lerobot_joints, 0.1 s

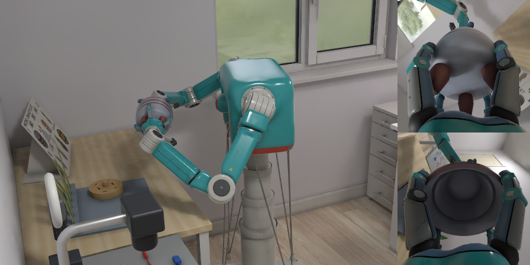R joints 44 41 -42 111 124 -31 -14, 416 8 268, 2 100 1, 70 -2 71, 126, tips 0 -77 119, 77 0 119, 0 80 118, -80 0 118. L joints 26 32 -7 111 114 -67 -40, 417 113 272, 0 -100 0, -19 0 -98, 126, tips 0 72 123, 68 0 124, 0 -68 124, -71 0 123. Torso joints 435. Base. Camera 298 1975 920, -3 -94 -35, -100 5 -5
{"right_j1.pos": 44.3, "right_j2.pos": 40.6, "right_j3.pos": -42.4, "right_j4.pos": 110.6, "right_j5.pos": 124.0, "right_j6.pos": -31.2, "right_j7.pos": -13.7, "right_grip.pos": 100, "right_thumb_x.pos": 0.0, "right_thumb_y.pos": -76.7, "right_thumb_z.pos": 119.5, "right_index_x.pos": 77.4, "right_index_y.pos": 0.0, "right_index_z.pos": 119.1, "right_middle_x.pos": 0.0, "right_middle_y.pos": 80.4, "right_middle_z.pos": 117.8, "right_ring_x.pos": -80.0, "right_ring_y.pos": 0.0, "right_ring_z.pos": 117.8, "left_j1.pos": 26.2, "left_j2.pos": 31.6, "left_j3.pos": -7.2, "left_j4.pos": 110.5, "left_j5.pos": 114.0, "left_j6.pos": -66.6, "left_j7.pos": -39.8, "left_grip.pos": 100, "left_thumb_x.pos": 0.0, "left_thumb_y.pos": 72.0, "left_thumb_z.pos": 123.2, "left_index_x.pos": 67.9, "left_index_y.pos": 0.0, "left_index_z.pos": 123.6, "left_middle_x.pos": 0.0, "left_middle_y.pos": -67.5, "left_middle_z.pos": 123.9, "left_ring_x.pos": -71.1, "left_ring_y.pos": 0.0, "left_ring_z.pos": 122.9, "t1.pos": 435.4, "forward.pos": 0.0, "left.pos": 0.0, "turn_left.pos": 0.0}

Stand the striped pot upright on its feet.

{"right_j1.pos": 44.6, "right_j2.pos": 40.6, "right_j3.pos": -42.4, "right_j4.pos": 110.5, "right_j5.pos": 124.2, "right_j6.pos": -31.5, "right_j7.pos": -13.5, "right_grip.pos": 100, "right_thumb_x.pos": 0.0, "right_thumb_y.pos": -35.5, "right_thumb_z.pos": 125.4, "right_index_x.pos": 16.7, "right_index_y.pos": 0.0, "right_index_z.pos": 121.3, "right_middle_x.pos": 0.0, "right_middle_y.pos": 17.9, "right_middle_z.pos": 121.3, "right_ring_x.pos": -19.1, "right_ring_y.pos": 0.0, "right_ring_z.pos": 121.5, "left_j1.pos": 26.3, "left_j2.pos": 31.6, "left_j3.pos": -7.3, "left_j4.pos": 110.5, "left_j5.pos": 114.1, "left_j6.pos": -66.7, "left_j7.pos": -40.0, "left_grip.pos": 100, "left_thumb_x.pos": 0.0, "left_thumb_y.pos": 74.1, "left_thumb_z.pos": 123.2, "left_index_x.pos": 72.4, "left_index_y.pos": 0.0, "left_index_z.pos": 123.6, "left_middle_x.pos": 0.0, "left_middle_y.pos": -72.2, "left_middle_z.pos": 123.4, "left_ring_x.pos": -74.6, "left_ring_y.pos": 0.0, "left_ring_z.pos": 122.4, "t1.pos": 435.7, "forward.pos": 0.0, "left.pos": 0.0, "turn_left.pos": 0.0}
